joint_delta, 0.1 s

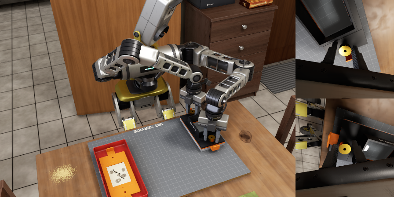R joints 133 -15 -117 92 -42 59 141, 311 120 57, 0 0 -100, 86 51 0, 36. L joints 93 30 -85 87 92 -97 -160, 490 125 57, 0 0 -100, 60 80 0, 36. Torso joints 219. Base. Camera 1303 -369 968, -77 22 -60, 31 95 -5

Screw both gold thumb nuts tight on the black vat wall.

R456519535501436532288500 L503499495499502502750500 B500500500
